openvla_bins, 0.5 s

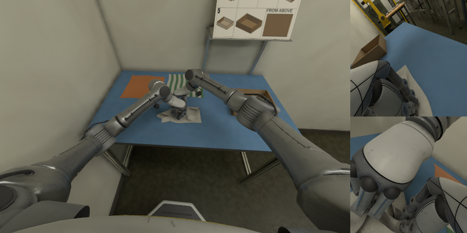R 25 -65 833, 0 68 74, -100 -6 6, 0, tips 16 37 134, 26 49 134, 8 55 136, -12 55 132. L 24 5 777, 3 64 77, -100 -4 8, 0, tips 17 -41 132, 25 -49 133, 6 -54 135, -11 -54 132. Base. Head 5 50. Camera 1416, 0 -64 -77

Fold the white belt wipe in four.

128 128 128 128 128 128 177 123 92 133 127 167 126 128 156 129 129 149 127 128 128 127 128 127 129 190 123 166 133 128 92 129 128 95 128 128 107 127 128 128 128 128 128
